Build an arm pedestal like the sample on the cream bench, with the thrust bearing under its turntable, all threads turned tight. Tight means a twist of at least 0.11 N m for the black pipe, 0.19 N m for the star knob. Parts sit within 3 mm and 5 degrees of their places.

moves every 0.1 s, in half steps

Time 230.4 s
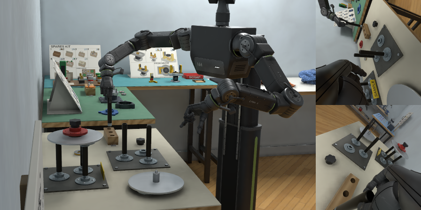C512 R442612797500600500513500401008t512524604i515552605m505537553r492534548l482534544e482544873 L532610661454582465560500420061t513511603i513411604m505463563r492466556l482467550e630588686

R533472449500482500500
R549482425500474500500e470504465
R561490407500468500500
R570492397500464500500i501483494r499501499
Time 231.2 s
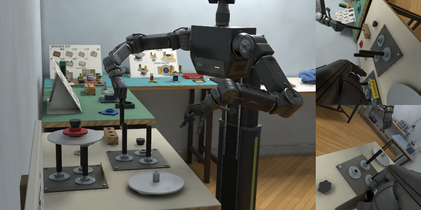C512 R461609767500600500548500412008t514524604i513552606m505537553r491535547l482535543e471548855 L532610661454582465560500420061t513511603i513411604m505463563r492466556l482467550e630588686

R575506393498462501500
R573508394498462501500
R573512394500462500500
R570514397500464500500
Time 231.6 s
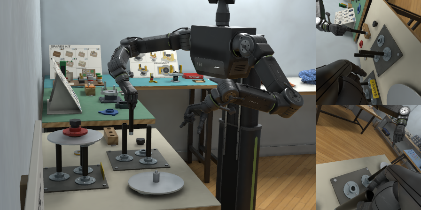C512 R473610748500600500566500425008t514524604i513552606m505537553r491535547l482535543e465552836 L532610661454582465560500420061t513511603i513411604m505463563r492466556l482467550e630588686

R567516405498466501500e494522381
R559520417498470501500t501517494i503482493r500501500e501518393
R551522429498474501500 L501498502
R539526447498480501500
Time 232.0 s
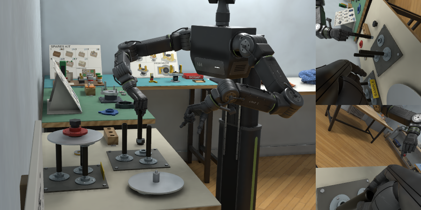C512 R484614733500600501580500439008t514524604i513552606m505537553r491536547l482535543e464555817 L532610661454582465560500420061t513511603i513411604m505463563r492466556l482467550e630588686

R528530464498484501500
R516526480498490501500
hold
hold
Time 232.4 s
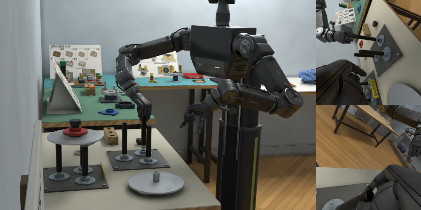C512 R487619727500600500584500445008t514524604i513552606m505537553r491536547l482535543e466559810 L532610660454582466560500420061t513511603i513411604m505463563r492466556l482467550e630588686

hold
hold
hold
hold
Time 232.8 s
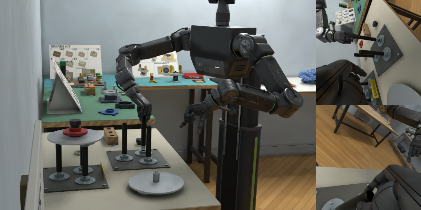C512 R487619727500600500584500446008t514524604i513552606m505537553r491536547l482535543e466559810 L532610661454582466560500420061t513511603i513411604m505463563r492466556l482467550e630588686

hold
R500498504
hold
hold
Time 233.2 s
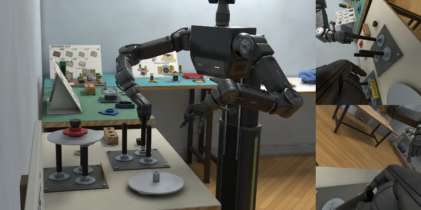C512 R487619728500600500584500445008t514524604i513552606m505537553r491536547l482535543e466559810 L532610660454582466560500420061t513511603i513411604m505463563r492466556l482467550e630588686

hold
R503500501
R502500499t500517494
R504502498
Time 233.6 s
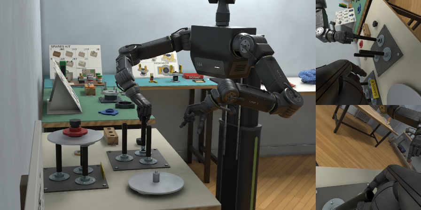C512 R487619727500600500584500445008t513524604i513552606m505537553r491536547l482535543e466559810 L532610661454582466560500420061t513511603i513411604m505463563r492466556l482467550e630588686

R502502499
R503506501
R501510502
R500508504
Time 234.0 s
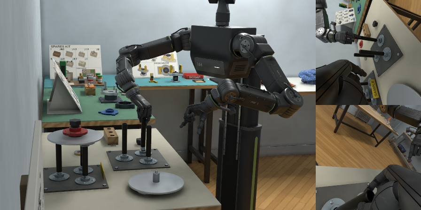C512 R487621727500600500584500446008t512524604i513552606m505537553r491536547l482535543e466560809 L532610660454582466560500420061t513511603i513411604m505463563r492466556l482467550e630588686

R499504507500506500500
R498502505500544500500
R497502503501586502500e488478548
R498502505501614502500
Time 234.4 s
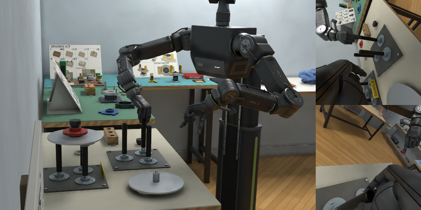C512 R487621727499600501570501429008t512524604i513552605m505537553r491536547l482535543e465559813 L532610660454582466560500420061t513511603i513411604m505463563r492466556l482467550e630588686

R500500504497618499500e495494550
R500500504497586497500
R499500503495548498500
R499500503497518499500t504517495i503481493
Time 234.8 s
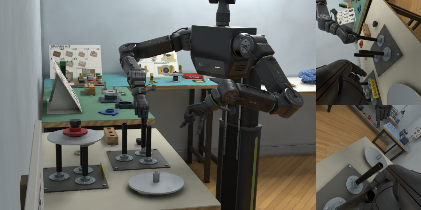C512 R487621727500600500523500403007t511525604i513552605m505537553r491536547l482535543e465558820 L532610660454582466560500420061t513511603i513411604m505463563r492466556l482467550e629588686

hold
hold
R502500504
hold
Rt501505498i500495498m500500501r500500501l500500501
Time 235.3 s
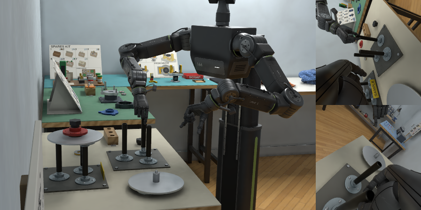C512 R487621727500600500521500402008t512524604i515552606m505537553r491536547l482535543e465558820 L532610660454582466560500420061t513511603i513411604m505463563r492466556l482467550e630588686

Rt500496500i501504500m500500502
Rt499496500i502504500m500500502r500499502l500499502
Rt495498500i505502500m500500502
Rt491501500i509498500m500500502r500500502
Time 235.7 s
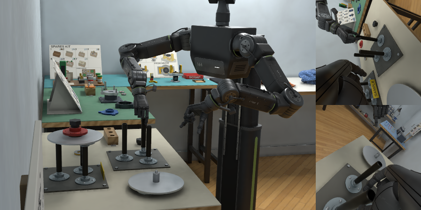C512 R487621728500600500521500402013t508521604i519556606m505537556r491535549l481534545e465559820 L532610661454582466560500420061t513511603i513411604m505463563r492466556l482467550e630588686

Rt489505500i510495500l501500501
Rt492507500i506494500m500500502
Rt499508500i501493499r500500501
Rt506509499i496491498l500500501
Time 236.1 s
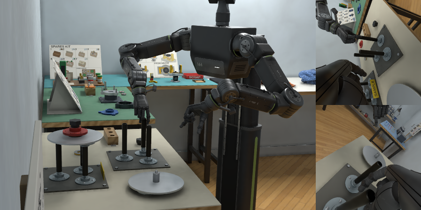C512 R487621728500600500521500402001t500529604i526548605m505537558r492536551l482534546e465558820 L532610661454582466560500420061t513511603i513411604m505463563r492466556l482467550e630588686

Rt509510499i494489497
Rt509506500i494493498
Rt509505500r500499501
Rt510506499m500500501
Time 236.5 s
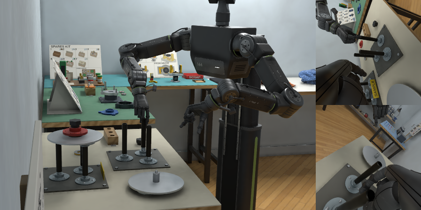C512 R487621728500600500521500402002t503528605i523548606m505537558r492535552l482534546e465558820 L532610661454582466560500420061t513511603i513411604m505463563r492466556l482467550e630588686

Rt510506498i495493497
Rt510507497i494493496
Rt511508497
Ri495491497
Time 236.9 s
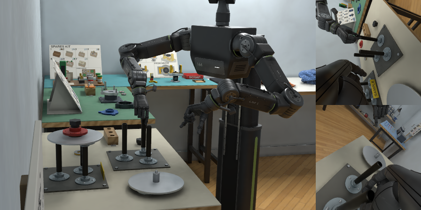C512 R487621727500600500521500402007t509525604i518552606m505537559r492535552l482534546e465559820 L532610660454582466560500420061t513511603i513411604m505463563r492466556l482467550e630588686

Rt509511497l500500501
Ri498489497
Rt503500500i498500500
Rt502497500i498503500
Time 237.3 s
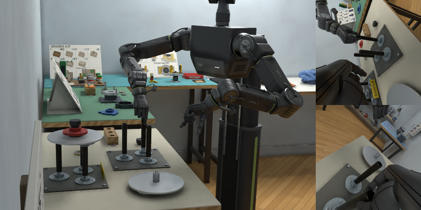C512 R487621727500600500521500402009t514523605i513554606m505537559r492535552l482534547e465558820 L532610660454582466560500420061t513511603i513411604m505463563r492466556l482467550e630588686

Rt501496499i499504499
Rt497497499i502502499
Rt490499500i508500500
Rt486504500i512496500
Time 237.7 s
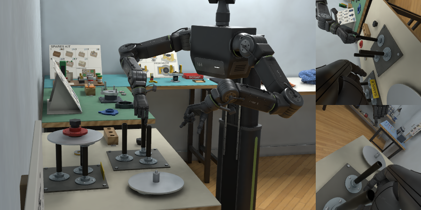C512 R487621728500600500521500402013t508520604i518556606m505537559r492535552l482534547e465558820 L532610661454582466560500420061t513511603i513411604m505463563r492466556l482467550e630588686

Rt487507500i511494500
Rt495508500i506493500
Rt503509500i499491499
Rt508510499i494489497
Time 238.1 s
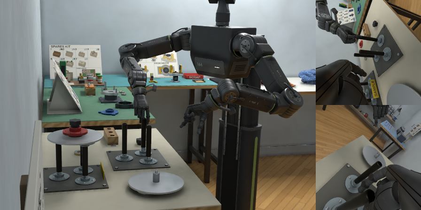C512 R487621728500600500521500402001t501529604i525547606m505537559r492535552l482534547e465558820 L532610661454582466560500420061t513511603i513411604m505463563r492466556l482467550e630588686

Rt509507499
Rt509506499
Rt509506499i495493497
Rt510506499
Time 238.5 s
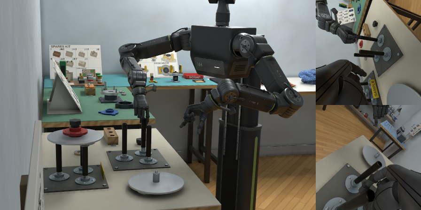C512 R487621728500600500521500402002t503528604i523548606m505537559r492535552l482534547e465558820 L532610661454582466560500420061t513511603i513411604m505463563r492466556l482467550e630588686

Rt510506498i494493497
Rt511508497i494493496
Rt511509497i494492496
Rt510510497i495491497
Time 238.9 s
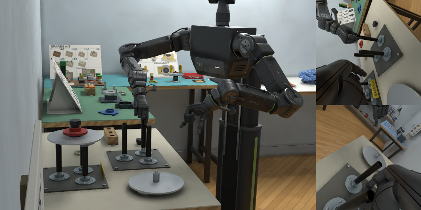C512 R487621727500600500521500402007t510525604i516552606m505537559r492535552l482534547e465559820 L532610660454582466560500420061t513511603i513411604m505463563r492466556l482467550e630588686

Rt509511497
Rt504500500i497499500
Rt503498500i499501500
Rt502496499i499503499
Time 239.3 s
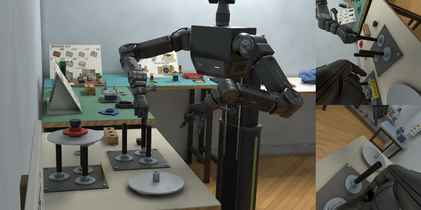C512 R487621727500600500521500402011t515523605i513555606m505537559r492535552l482534547e465558820 L532610661454582466560500420061t513511603i513411604m505463563r492466556l482467550e630588686

Rt499496499i500502499
Rt493498500i506501500
Rt487502500i511498500
Rt486506500i513494500
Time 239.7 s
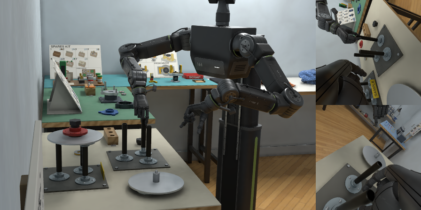C512 R487621728500600500521500402012t505521604i521555606m505537559r492535552l482534547e465558820 L532610661454582466560500420061t513511603i513411604m505463563r492466556l482467550e630588686

R501500502t491508500i508493500
Rt499509500i501492499
Rt506510499i495490498
Rt509510499i494490497
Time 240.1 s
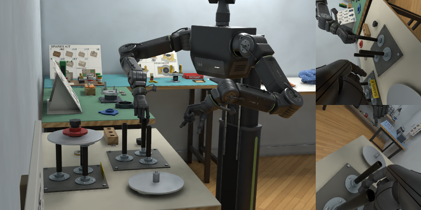C512 R487621728500600500521500402000t501530604i525547606m505537559r492535552l482534547e465559820 L532610661454582466560500420061t513511603i513411604m505463563r492466556l482467550e630588686

Rt509506500i495493498
Rt509505499
Rt510506498i495493497
Rt510506498i494493497
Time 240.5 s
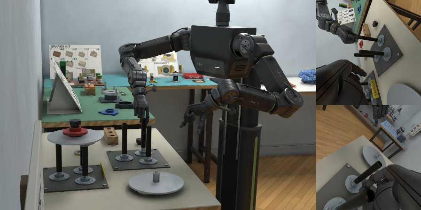C512 R487621727500600500521500402003t504527604i523549606m505537559r492535552l482534547e465559820 L532610661454582466560500420061t513511603i513411604m505463563r492466556l482467550e630588686

Rt511507497i494493496
Rt511509497i494492496
Rt510510497i495491496
Rt509511497
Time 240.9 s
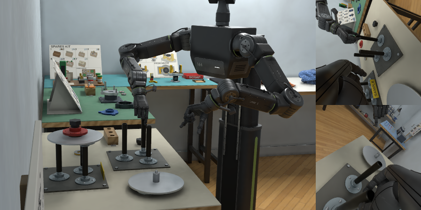C512 R487622727500600500521500402008t511524604i515553606m505537559r492535552l482534547e465559820 L532610660454582466560500420061t513511603i513411604m505463563r492466556l482467550e630588686

Ri499489497
Rt503499500i499500500
Rt502496500i499503500
Ri499503500
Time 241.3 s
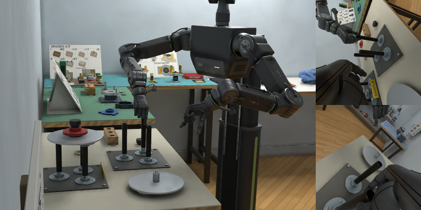C512 R487621727500600500521500402012t515522605i513555606m505537559r492535552l482534547e465559820 L532610661454582466560500420061t513511603i513411604m505463563r492466556l482467550e630588686

Rt496497499i503502499
Rt489501500i509499500
Rt486505500i513496500
Rt488507500i511494500
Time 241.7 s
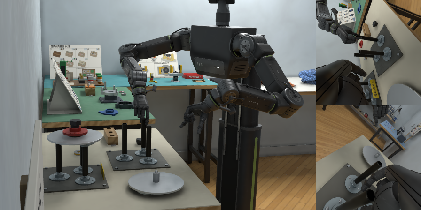C512 R487621727500600500521500402010t503523605i524554606m505537559r492535552l482534547e465559820 L532610661454582466560500420061t513511603i513411604m505463563r492466556l482467550e630588686

Rt496508499i504493499
Rt504509499i497491498
Rt508510499i493489497
Rt509506500
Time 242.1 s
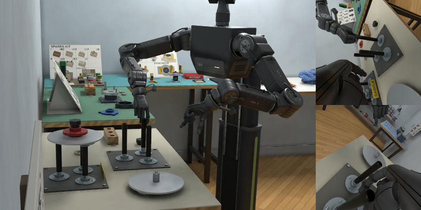C512 R487621728500600500521500402001t502529604i524547605m505537559r492535552l482534547e465559820 L532610661454582466560500420061t513511603i513411604m505463563r492466556l482467550e630588686

Ri495493498
Rt509506499
Rt510506498i495493497
Rt510507497i494493496
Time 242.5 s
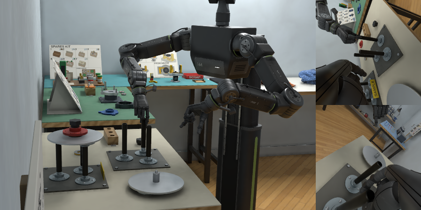C512 R487621727500600500521500402004t505526604i522549606m505537559r492535552l482534547e465559820 L532610661454582466560500420061t513511603i513411604m505463563r492466556l482467550e630588686

Rt511508497i494492496
Rt510509497i495491497
Rt509511497i496490497
Rt508511497
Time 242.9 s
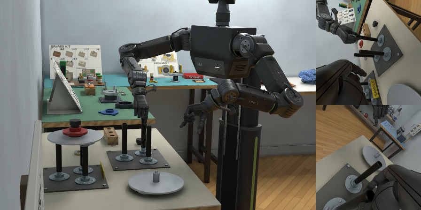C512 R487621727500600500521500402008t512524604i514553606m505537559r492535552l482534547e465559820 L532610660454582466560500420061t513511603i513411604m505463563r492466556l482467550e630588686

Rt504500500i498500500
Rt502497500i499502500
Rt501496500i499504500
Rt498497499i501503499
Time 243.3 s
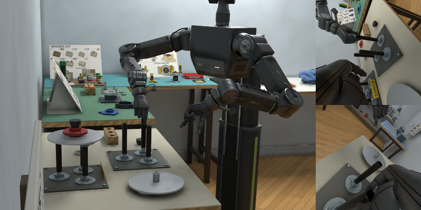C512 R487621727500600500521500402013t515521604i512556606m505537559r492535552l482534547e465559820 L532610661454582466560500420061t513511603i513411604m505463563r492466556l482467550e630588686

Rt492499499i507501499
Rt487503500i512497500
Rt487507500i513494500
Rt493508500i507493500
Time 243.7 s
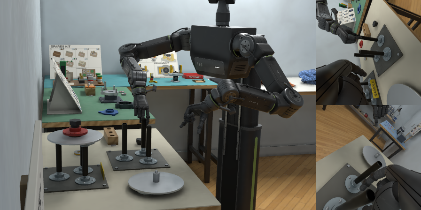C512 R487621727500600500521500402008t501524604i526552606m505537559r492535552l482534547e465559820 L532610661454582466560500420061t513511603i513411604m505463563r492466556l482467550e630588686

Rt501509500i500491499
Rt507510499i494489497
Rt508510499i493490497
Rt509506499i495493498
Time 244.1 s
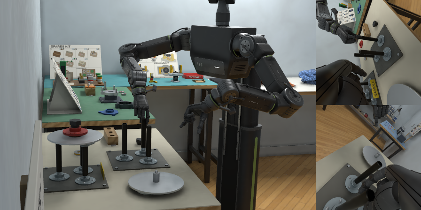C512 R487621728500600500521500402001t502529604i524547606m505537559r492535552l482534547e465559820 L532610661454582466560500420061t513511603i513411604m505463563r492466556l482467550e630588686

hold
Rt510506499i495493497
R501500502t510507498i494493496
Rt511507497i494493496
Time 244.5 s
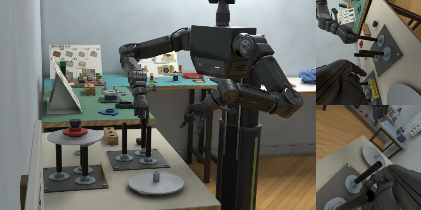C512 R487621727500600500521500402005t506526605i520550606m505537559r492535552l482534547e465559820 L532610660454582466560500420061t513511603i513411604m505463563r492466556l482467550e630588686

Rt510509497i494492497
Rt509510497
Rt508511497i497490497
hold
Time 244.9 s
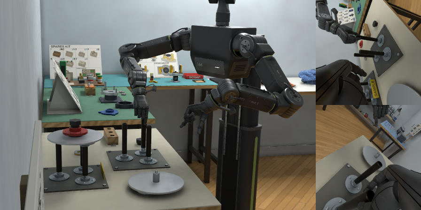C512 R487622727500600500521500402008t513524605i514553606m505537559r492535552l482534547e465559820 L532610661454582466560500420061t513511603i513411604m505463563r492466556l482467550e630588686

Rt503499499i498501499
Rt502496499i498504499
Rt500496500i499503500
Rt495497500i505502500
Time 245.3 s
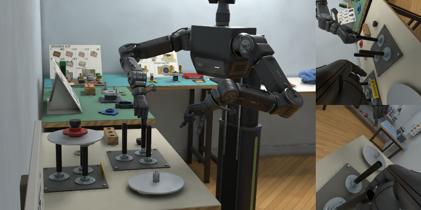C512 R487622727500600500521500402013t515521604i513556606m505537559r492535552l482534547e465559820 L532610661454582466560500420061t513511603i513411604m505463563r492466556l482467550e630588686

Rt489501500i511498500
Rt486506500i513495500
Rt490508500i509493500
Rt497508500i502492499
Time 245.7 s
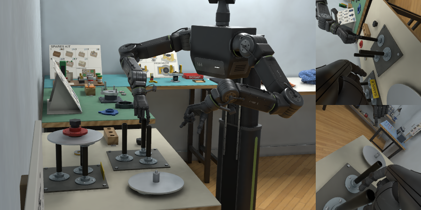C512 R487622727500600500521500402005t500526604i527551606m505537559r492535552l482534547e465559820 L532610661454582466560500420061t513511603i513411604m505463563r492466556l482467550e630588686

Rt505509499i496490498
Rt508510498i493490497
Rt509506499
Ri495493497
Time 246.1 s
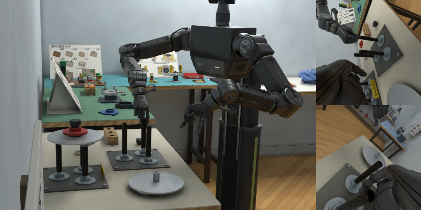C512 R487622728500600500521500402001t502528604i523548606m505537559r492535552l482534547e465559820 L532610661454582466560500420061t513511603i513411604m505463563r492466556l482467550e630588686

Rt510506499
Ri495493497
Rt510507498i494493497
Rt511508497
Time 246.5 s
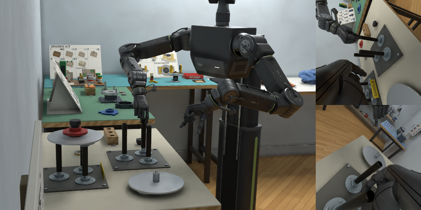C512 R487622727500600500521500402006t506526604i519551606m505537559r492535552l482534547e465559820 L532610661454582466560500420061t513511603i513411604m505463563r492466556l482467550e630588686

Rt510509497i495491497
Rt509510497
Rt507511497
Rt503500499i498500499
